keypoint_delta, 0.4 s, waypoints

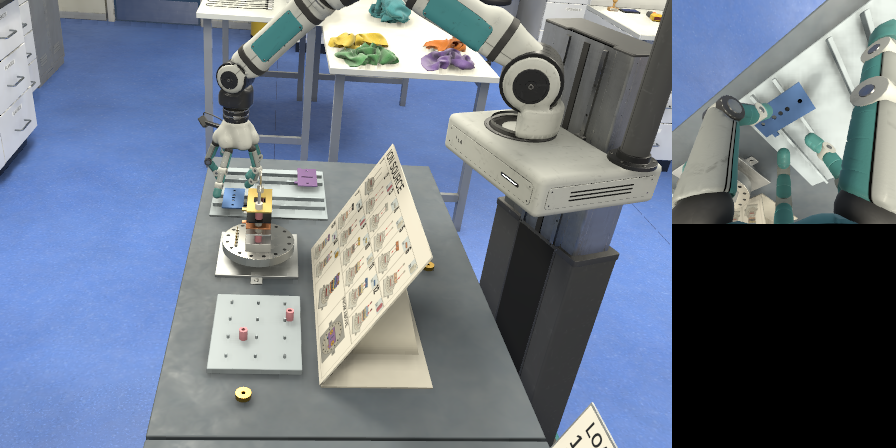R -182 722 1437, 0 100 0, 100 0 8, 55, tips 0 -35 146, 113 -37 129, 21 29 146, -21 29 146, -112 -36 129. Base. Camera 793, 4 50 87, 100 -8 0

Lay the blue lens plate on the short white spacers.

R501540499503499501494499498t500501500i500500500m499499500r500500500 B500500500
